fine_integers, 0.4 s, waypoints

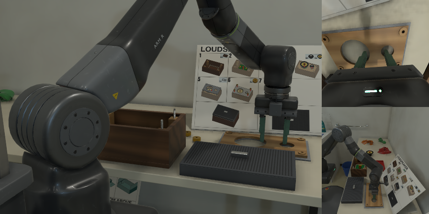R 614 -315 28, 0 0 -100, -1 -100 0, 50. Base. Camera -392 -328 381, 91 32 -26, 32 -95 -1
61407,-31484,2759,-31379,102,49,5046,0,0,0

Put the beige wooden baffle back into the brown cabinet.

61406,-31450,1805,-31379,100,33,1046,6,7,3
